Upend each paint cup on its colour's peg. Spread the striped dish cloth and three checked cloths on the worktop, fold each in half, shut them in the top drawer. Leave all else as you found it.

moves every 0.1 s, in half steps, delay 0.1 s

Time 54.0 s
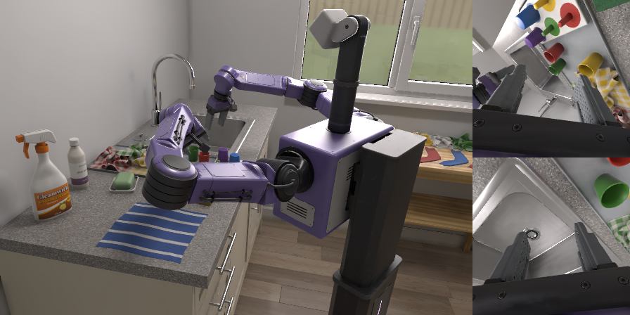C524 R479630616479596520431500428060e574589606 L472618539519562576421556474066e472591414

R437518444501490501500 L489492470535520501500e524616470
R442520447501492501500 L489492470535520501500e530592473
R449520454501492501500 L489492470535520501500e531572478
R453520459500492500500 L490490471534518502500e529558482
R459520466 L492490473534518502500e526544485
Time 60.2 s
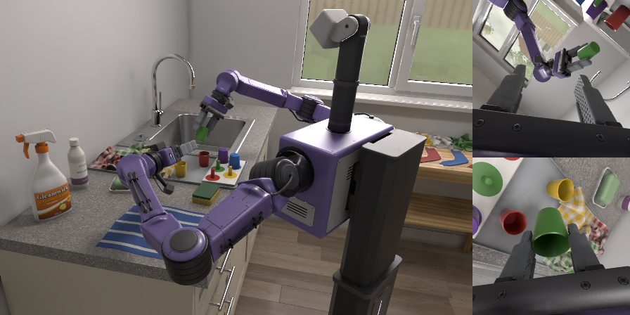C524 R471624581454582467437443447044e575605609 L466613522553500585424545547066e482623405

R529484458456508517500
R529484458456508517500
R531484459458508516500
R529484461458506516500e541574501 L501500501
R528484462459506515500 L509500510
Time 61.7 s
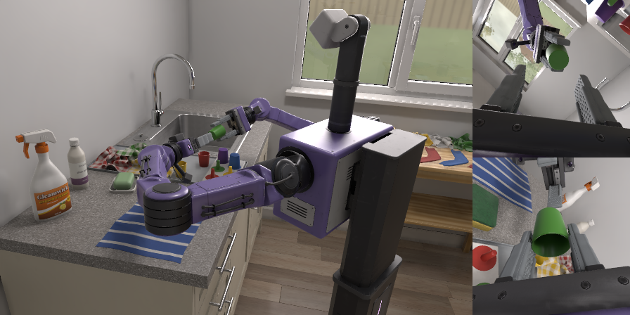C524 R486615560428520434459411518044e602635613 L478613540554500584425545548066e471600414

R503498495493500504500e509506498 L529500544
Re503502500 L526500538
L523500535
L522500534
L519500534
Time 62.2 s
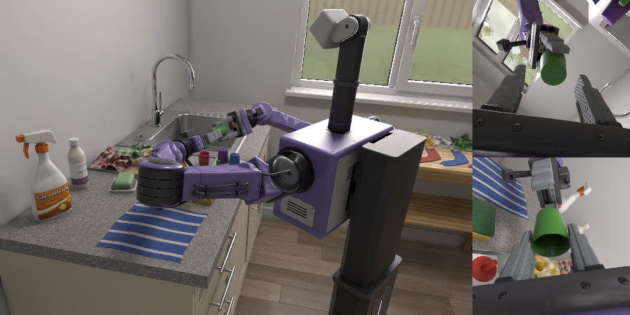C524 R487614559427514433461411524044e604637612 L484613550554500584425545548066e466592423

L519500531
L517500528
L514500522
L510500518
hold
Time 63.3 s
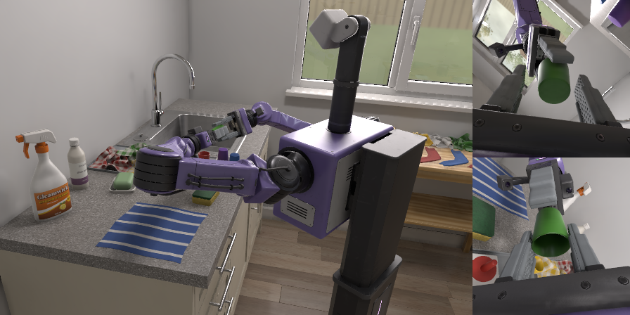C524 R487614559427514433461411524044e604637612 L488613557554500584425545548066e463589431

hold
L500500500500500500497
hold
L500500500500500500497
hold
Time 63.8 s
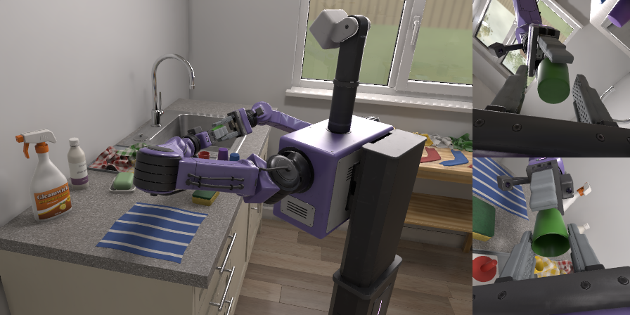C524 R487614559427514433461411524044e604637612 L488613557554500584425545548057e463589431

L500500500500500500497
hold
L500500500500500500497
hold
L501500499500500500497
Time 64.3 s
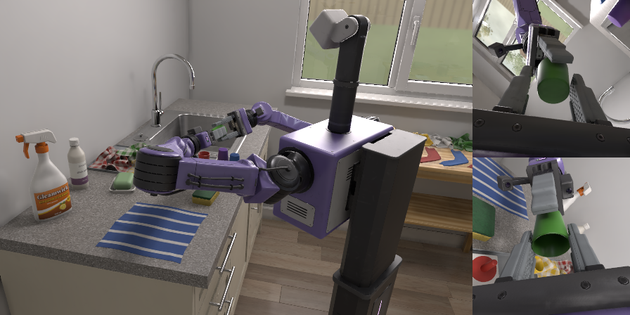C524 R487614559427514433461411524044e604637612 L488613557554500584425545548051e463589431

hold
L500500500500500500497
L500500500
L500500500500500500497
hold
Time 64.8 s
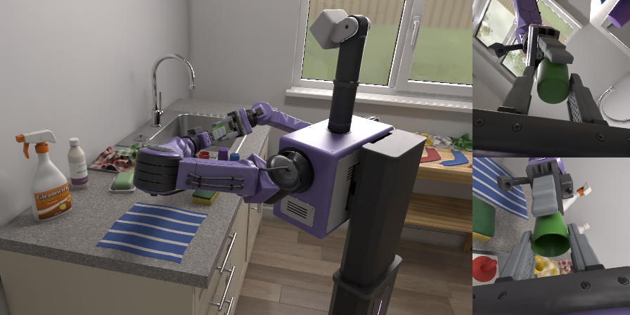C524 R487614559427514433461411524044e604637612 L488613557554500584425545548042e463589431

L503500500500500500497
hold
L503498500500500500497
hold
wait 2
R500500500500500500516
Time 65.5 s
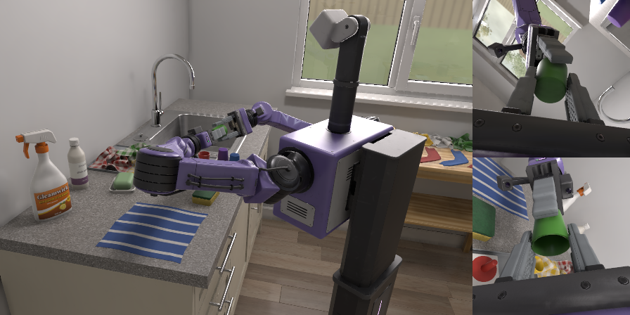C524 R487614559427514433461411524044e604637612 L488613557553500585424545547040e463589431

hold
L500500500
hold
hold
hold
R505500509
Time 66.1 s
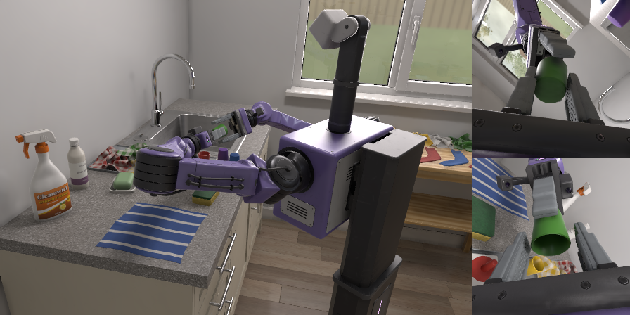C524 R487614559427514433461411524060e604637612 L488613557553500585425545548040e463589431

R513500518
R522500531e531492507
R529500539e540482512
R533498546500502500500e547474514
R534498550e550470514
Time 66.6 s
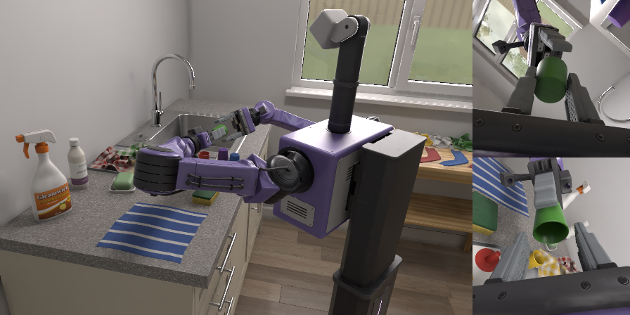C524 R491614564427514433461411524060e608636613 L488613557553500585425545548040e463589431

R531498553e546470513 L499500501493496498500
R527500551e539470511 L498502504487492498500
R520502552506500498500e528470510 L498504504482488498500
R517504552513498494500 L497506505477486499500
R512506553518498490500 L497506505473484497500
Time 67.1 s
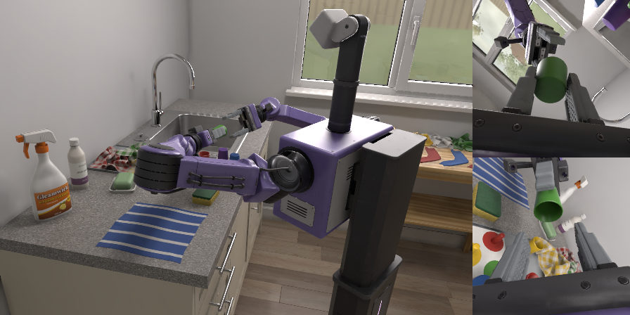C524 R496614575426515434461411523060e617630616 L488614558550505587423549541040e464587430

R511506554523498487500 L497506505470482497500
R511508557525498486500 L498506507469482498500
R511508560529498485500 L498506507468480497500
R512510562531498483500 L497506508466480498500
R513510563532498482500 L495508507465478496500
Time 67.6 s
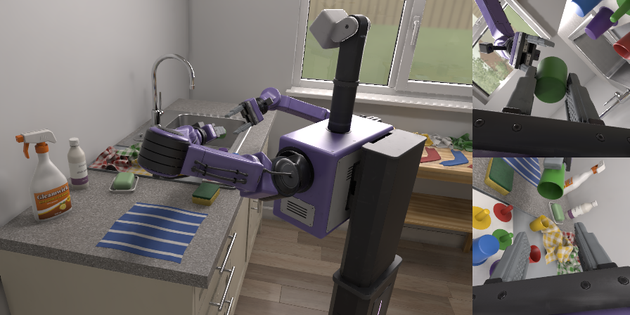C524 R499616586430533437452412507060e618623618 L488615559539523589420557520040e467578430

R513510563534498481500 L495508507463478498500
R512510564535498479500 L497508505462476496500
R512510564537498481500 L497508505460476498500
R513510566538498480500 L497508505459476496500
R513510566538498480500 L495508507459476496500
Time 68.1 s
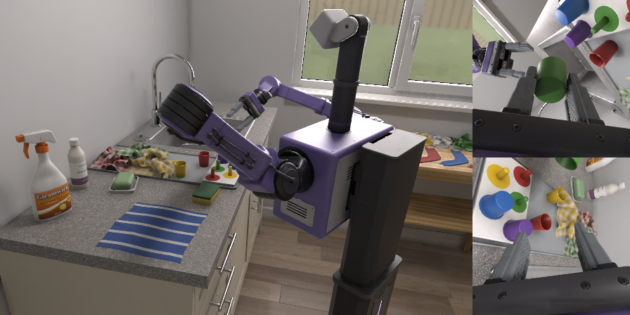C524 R501618599437556447441420486060e616614619 L487617561525546585421561491040e478558437

R514510567540498478500 L497508505459476496500e588420563
R512510567540498478500 L497506505460474498500e565448549
R513508566541498477500 L496506504460474498500e543470539
R512508564541498477500 L496506504460474498500e537476542
R512508564540498478500 L494506502461474495500e540476548
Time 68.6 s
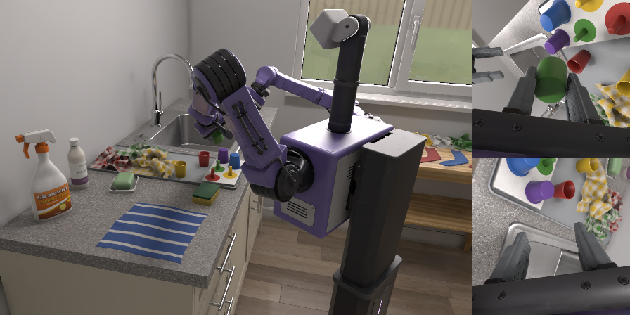C524 R504621613448578464431437465060e612605620 L486619562513569571426555461040e494542449

R513508563540498478500 L496506504462474496500e546474555
R513506563540498478500 L498506504462476496500
R513504560538498480500 L501506504463478498500
R512504559538498480500 L501506504465478496500
R511504554537496481500 L502508509468480497500
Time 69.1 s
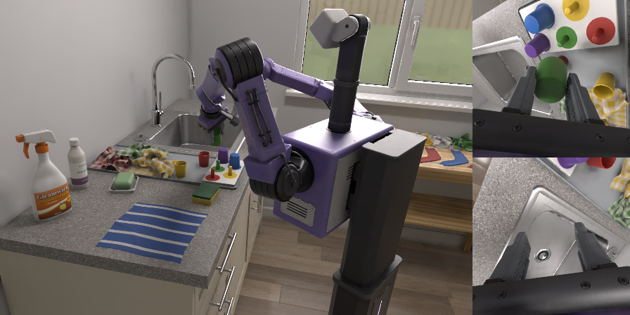C524 R507622626462591487423461449060e607596619 L486620563504586552436542436040e504537460

R511504552535496482500 L502512514469480495500
R510502547534498484500 L503516519469482495500
R510502545531498483500 L503520521470480497500
R509502540529500485500 L504524526469482498500
R508502536526498485500 L505526527469482498500
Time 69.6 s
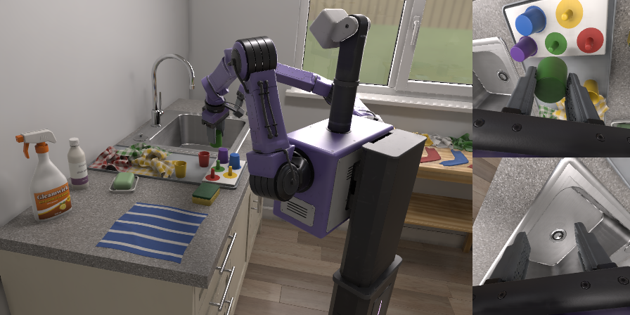C524 R509623636474596509421484441060e604590618 L486623566501595531448527419040e512536475

R507500532523498487500 L507528529470482497500
R505500527520498490500 L507530529472482498500e497532572
R503498519515500492500 L506532524473484497500e482536561
L504532523476486497500e473538554
L503532519479486497500e476536548
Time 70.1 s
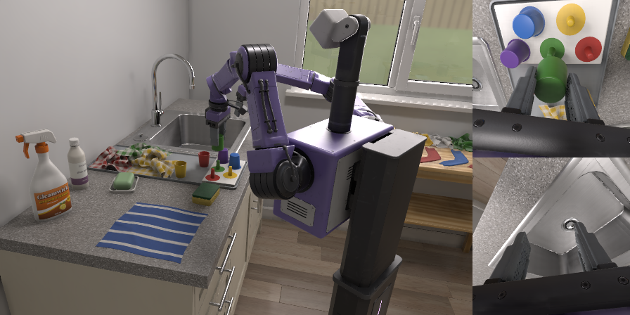C524 R510623642481596523421499439060e602587617 L488629571500599511459509409040e514542491

L502530514482488498500e479532543
L502532509487492501500e485524532
L501534504e492516521
L501538501
L500542500e485512510
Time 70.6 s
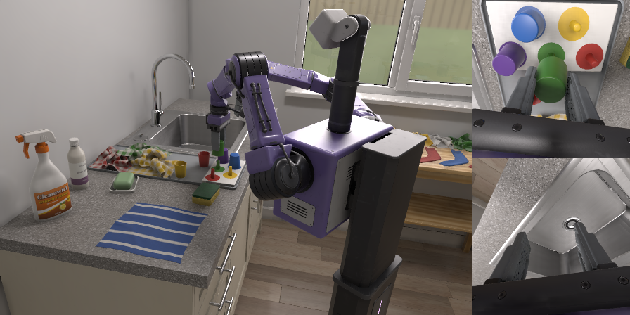C524 R510623642482595524421500439060e601586616 L488636574500600500465500407040e510548499

L500544497e476514506
L500544500
L500542500
L500538500
L501532499
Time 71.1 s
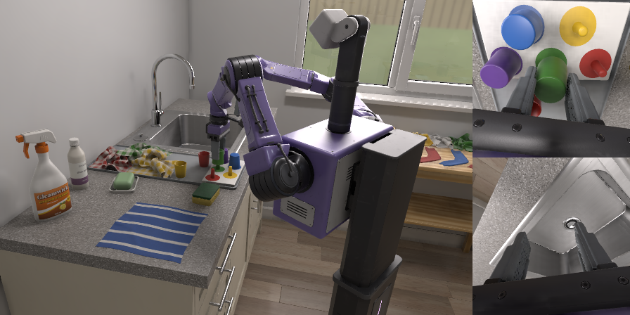C524 R510623642482595524421500439060e601587616 L488645574500600500465500406040e507551501

L501526499
hold
L500508500
hold
hold
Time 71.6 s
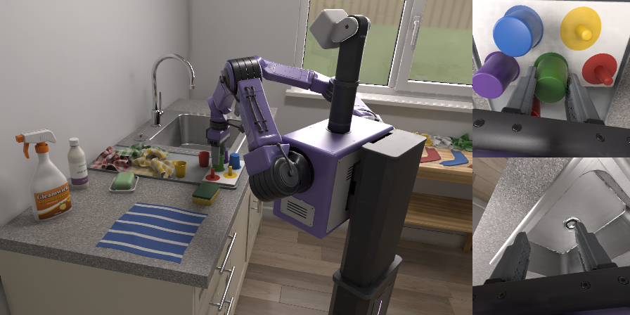C524 R510623642482595524421500439060e601587616 L488649574500600500464500407040e507553503

hold
L500500500
L499502499
L499504499
L499506499
L500506500
L500506500
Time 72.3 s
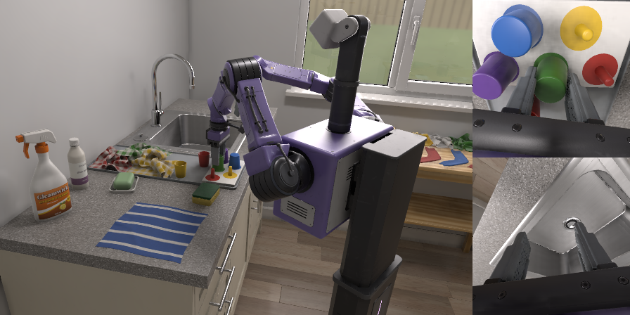C524 R510623642482595524421500439060e601587616 L488650574500600500465500406040e506553503

L500508500
L500508500
L500500500
hold
hold
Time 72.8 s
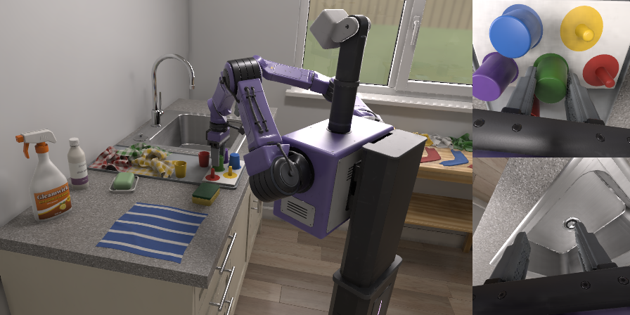C524 R510623642482595524421500439060e601587616 L488650574500600500465500406040e506553503

hold
hold
hold
L500500500500500500515
L500500500
hold
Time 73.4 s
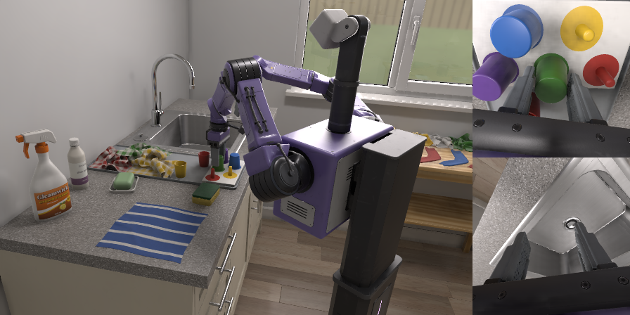C524 R510623642482595524421500439060e601587616 L488650574500600500464500407055e506553503

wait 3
L500484500
L500466500500500497500
L500444500
L501430499
L501428499
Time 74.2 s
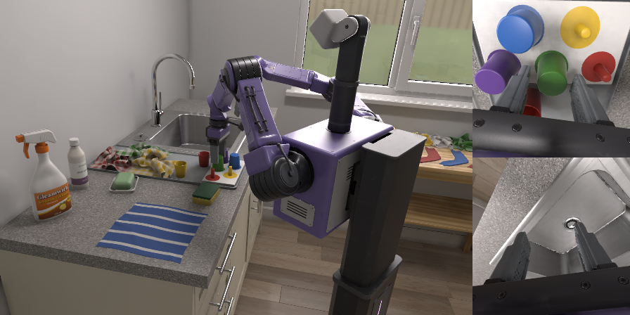C524 R510623642482595524421500439060e601587616 L488646574501600500464500407054e506552502

L500430497
L498444491506504500500
L493458483511506501500
L486468469518510502500
L481472461521514503500
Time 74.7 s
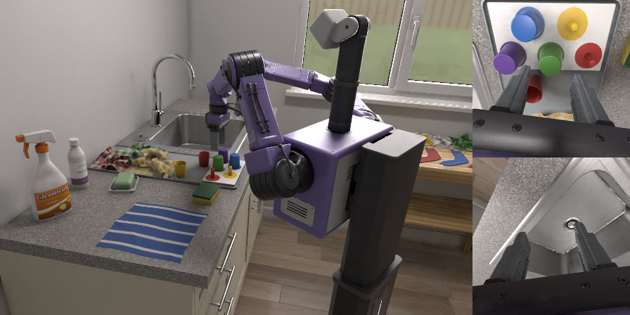C524 R510623642482595524421500439060e601587616 L488633573501600503463503407054e508547496

L477472450524516503500
L476474446527518503500
L475474439530518503500
R499500499 L474476438531518502500
R494502490500498500500 L474476435531520502500
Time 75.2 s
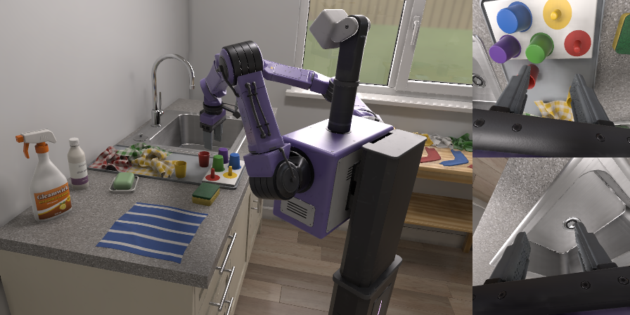C524 R510623642482595523421500439060e601587616 L483627563500598521453518414054e504540478

R487504479500494500500 L474478435532520503500e461504374
R478506466500492500500 L475480436532520503500e450520368
R471508459500490500500 L475482439532520503500e423548357
R465508448500490500500 L478484445531520502500e407580353
R459510442500488500500 L480486451531520502512e401608358
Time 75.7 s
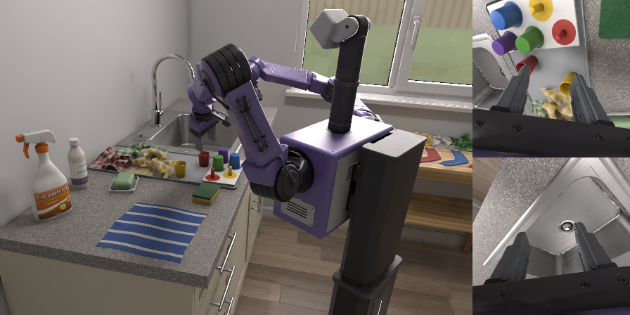C524 R507624638481595523423500436060e600587616 L478623550503590543441536428054e495541451

R454512434500486500500 L481490461531518502500e413622374
R452514431500486500500 L485492468531518505500e429628390
R451516426500486500500 L486492472532518503500e443632406
R448516423500484500500 L487492474532520503500e455640417
R445516420500484500500 L487492474534520502500e466652423
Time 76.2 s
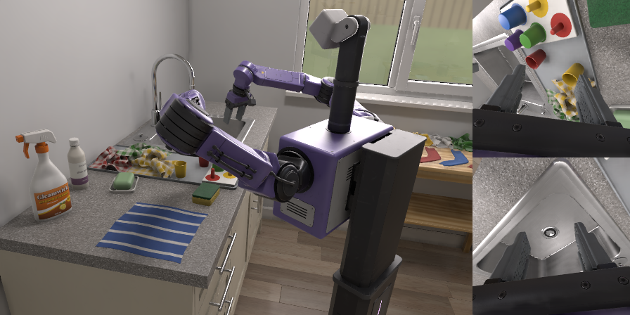C524 R498626625479596521429500429060e592587614 L474620542508579561431549446066e477565425

R444516419500484500500 L487492474535522504500e477662435
R444516419500484500500 L489492475535522504500e488666447
R445518420500484500500 L489492475535522504500
R449518422499484501500 L489492475535520504500
R449520425499484501500 L489492475535520504500e523622474
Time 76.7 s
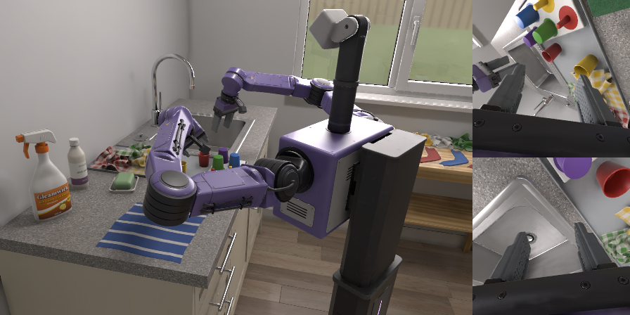C524 R486630608477596519438501422060e581588610 L471618536518561577424558471066e473598412

R452520428499486501500 L492490475535522504500e528598478
R456520432500486500500 L490492474535522504500e531576481
R460520440500488500500 L489490475535522504500e529562485
R463520447500488500500 L490490477535520504500e528548486
R471520456500490500500 L493490477535520504500e525536489
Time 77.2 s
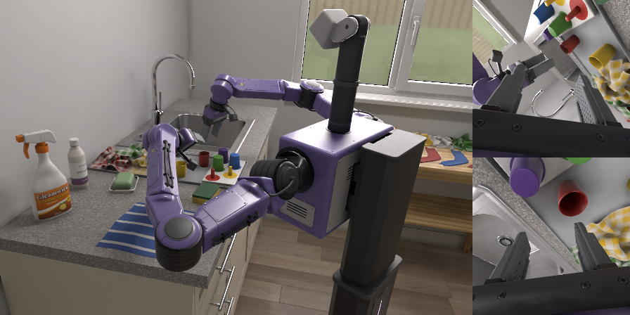C524 R476634594476596516446500416060e571589604 L469617531529541586420560498066e478619407

R478522466500492500500 L493492477534520502500e520526490
R486524478 L494492478532520503500e515518492
R492530488500496503500 L493492480531520502500e509510495
R497534497 L494492481530518503500e506502495
R501540501 L493492483528516502500e501498499
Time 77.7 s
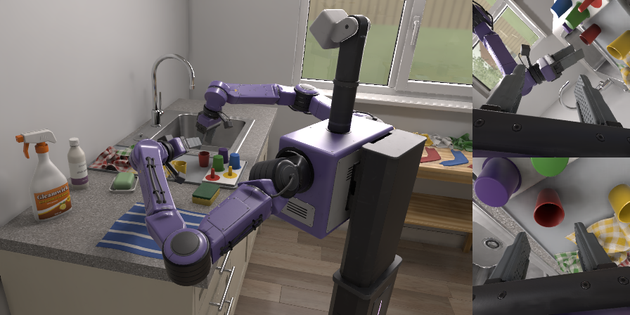C524 R472639587475596515451500413060e566592601 L467615526541520589421556524066e482624405

R501540501500500500500 L495494483527516503500e499492499
R501542501 L497494484524514503500
R500540500 L497494487521514503500
R500538500 L498494489518512502500e494494502
R500532500 L499496493514508501500e496492501
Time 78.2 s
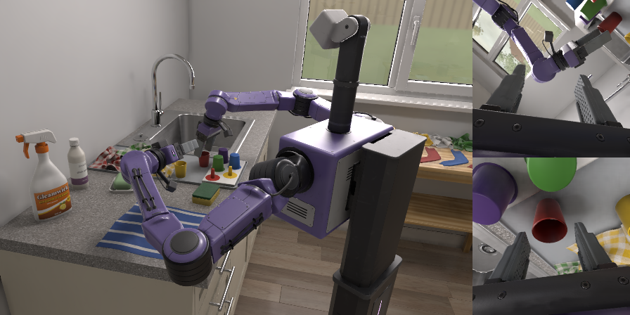C524 R472647587474596515451500413060e567596602 L466614523551505586423548542066e482624405

R501526501
R500514500
L500500500
hold
hold
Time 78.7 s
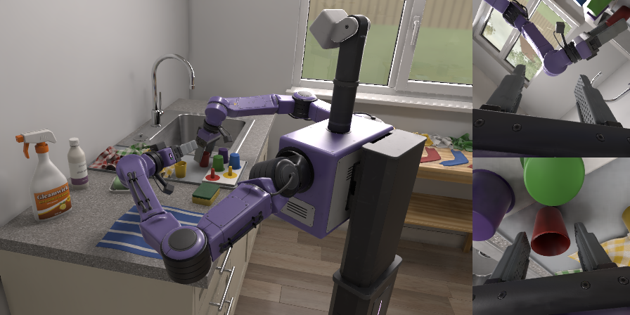C524 R472652587474595515451500413060e567599602 L466613522554500584425545548066e481623405

hold
R503500500500500500497
hold
hold
R500500500500500500497
hold
